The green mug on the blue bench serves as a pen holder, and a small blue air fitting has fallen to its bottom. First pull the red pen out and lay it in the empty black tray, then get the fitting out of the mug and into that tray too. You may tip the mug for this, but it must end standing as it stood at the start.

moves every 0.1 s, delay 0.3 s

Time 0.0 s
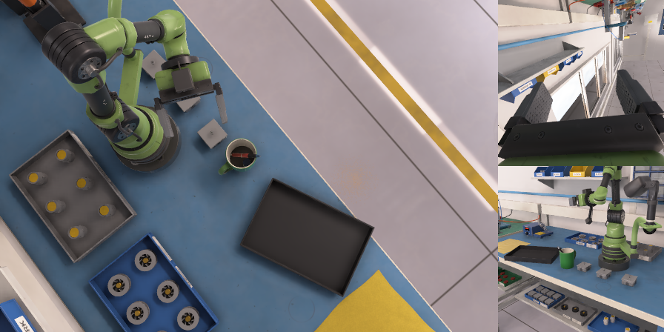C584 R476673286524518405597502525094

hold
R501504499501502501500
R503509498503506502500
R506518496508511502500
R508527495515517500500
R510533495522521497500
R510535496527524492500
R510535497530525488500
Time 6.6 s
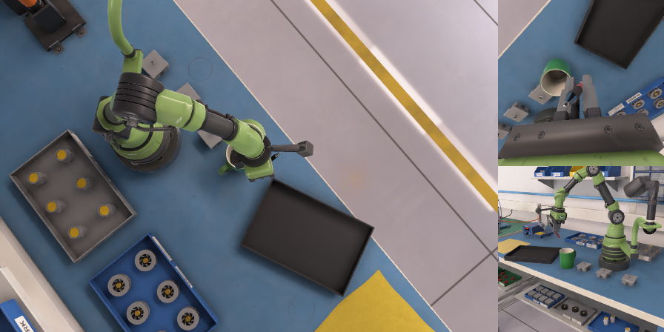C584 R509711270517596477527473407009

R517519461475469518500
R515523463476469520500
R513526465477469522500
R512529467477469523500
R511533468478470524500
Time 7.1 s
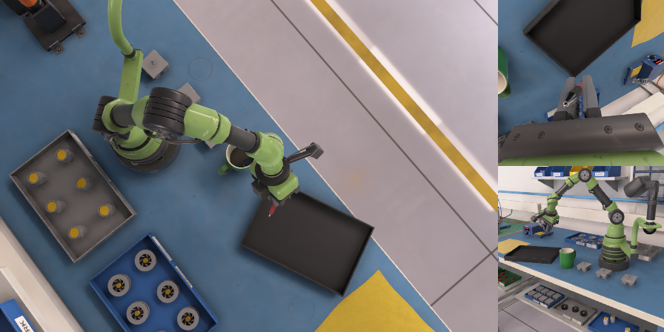C584 R517716253513587452570457442009

R511536468479470525500
R511541468481471526500
R511545469483473525500
R509546474486477521500
R507542479489482516500
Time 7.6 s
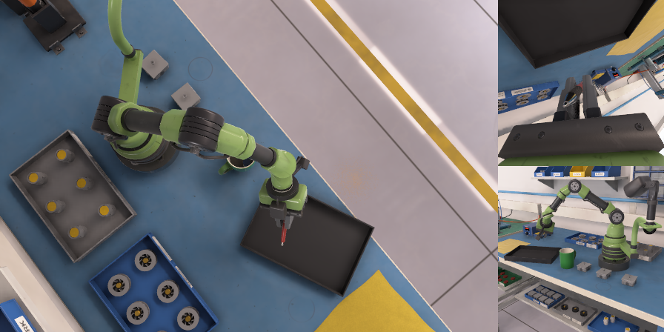C584 R522731238510572432598480493009

R505533486493488511500
R503523492
R501514497
hold
R500503500500499501500
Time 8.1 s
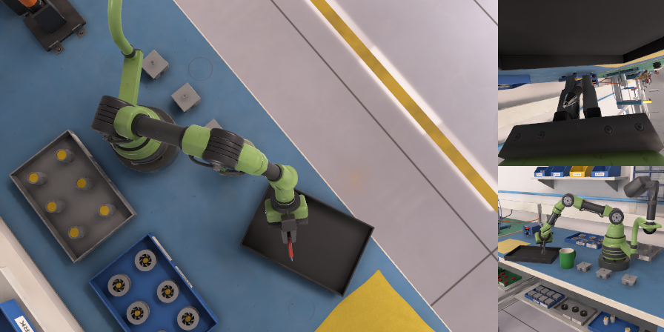C584 R524745231511566425599499514009

hold
R500500500
hold
R500504500
R500510500
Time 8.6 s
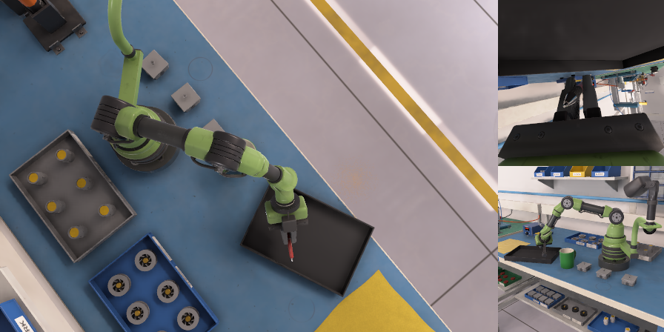C584 R524747231511566425599500515009

R500518500
R500524500
R500525500
R500521500
R500514500
hold
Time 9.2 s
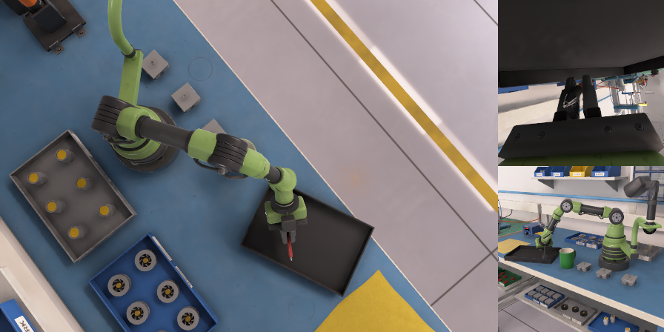C584 R524754231511566425599500515009

hold
hold
hold
R500500500500500500512
hold
hold
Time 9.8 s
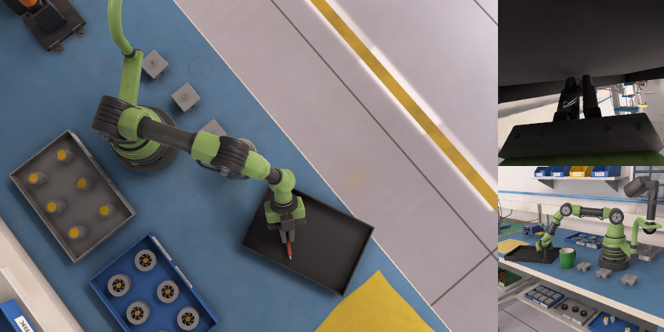C584 R524757231512566425599500515009

hold
hold
hold
hold
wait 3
R499493501502500498500
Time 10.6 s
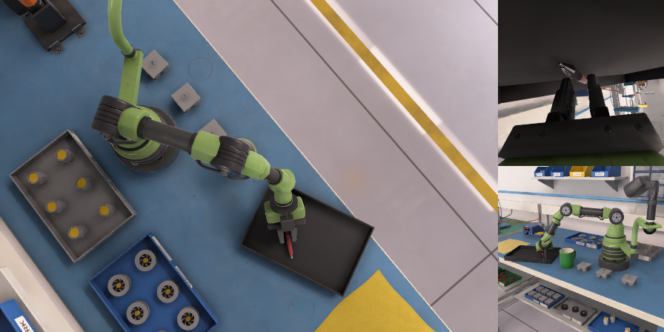C584 R524757231512566425599500515021

R498485503505500496540
R495473507512501493540
R491464513518501490540
R484459521526502486540
R478459528532504483533
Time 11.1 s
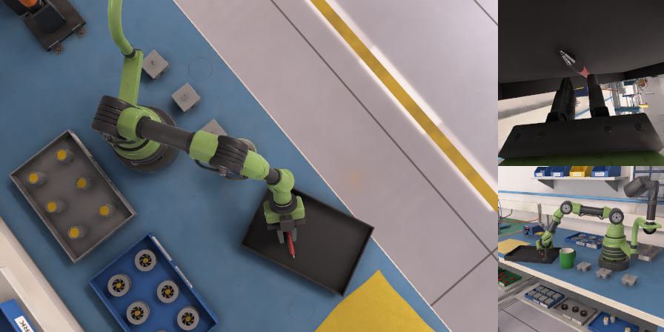C584 R524753232514569429599496515042

R474463533536506481500
R473467535537508480500
R473472536538510481500
R472475536538511482500
R472478537539513484500
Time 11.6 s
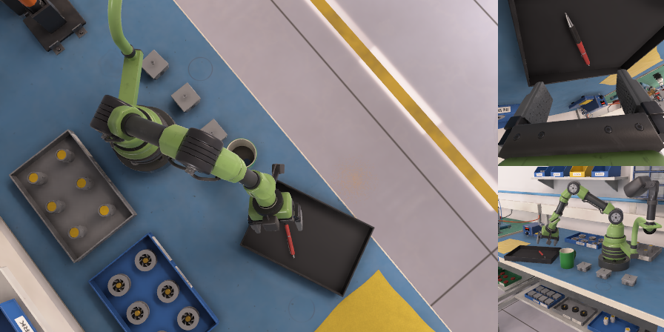C584 R516737243530587461595468502094

R472480538539513485500
R471482539540514487500
R471483539540514489500
R471486540541514491500
R472488541541514494500
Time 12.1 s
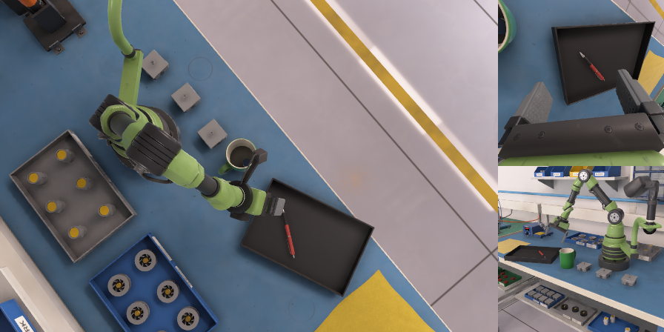C584 R505728258549587502582455464094

R473493541541513497500
R475499540539512500500
R482505534533508502500
R489509526525505503500
R495510516517502503500
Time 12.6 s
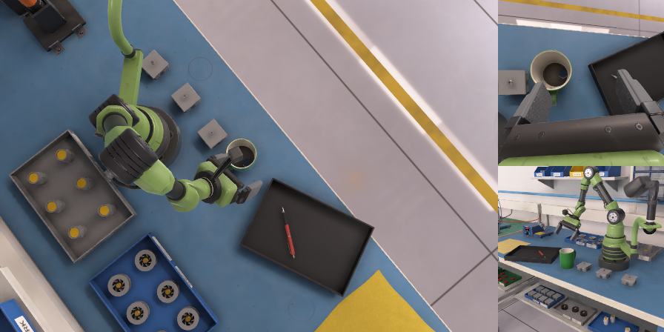C584 R494723274560571536567479429094

R498509509511500502500
hold
hold
hold
hold
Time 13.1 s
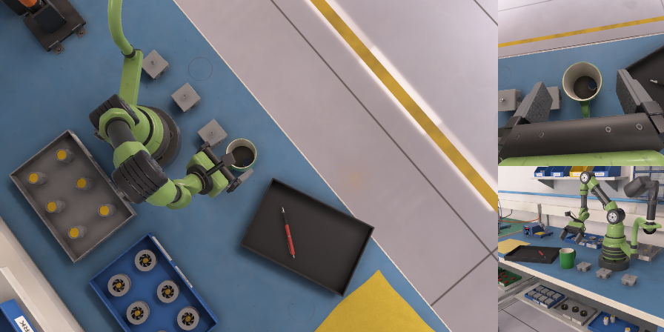C584 R491727281560562551565499424094

R501506501
R501513502
R503522503
R505529505
R508533507
R510534510500499501500
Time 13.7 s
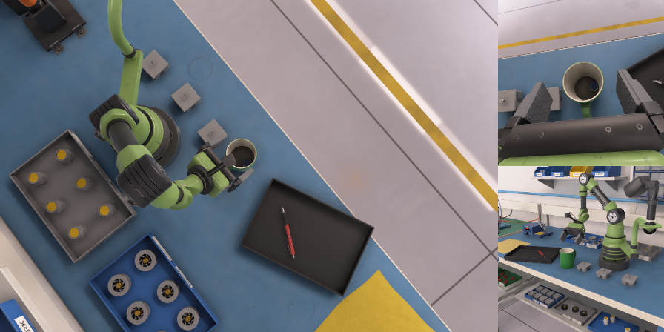C584 R491730282560561551565500424094

R510528510
R509521510
R507513507
R506508505
R504505503
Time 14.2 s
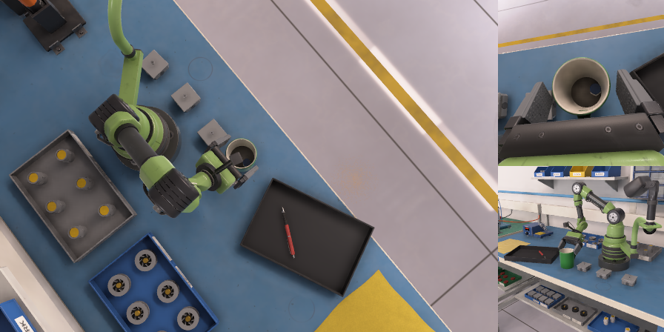C584 R495742285559561552565500424094

hold
hold
hold
hold
R500500500500500500460
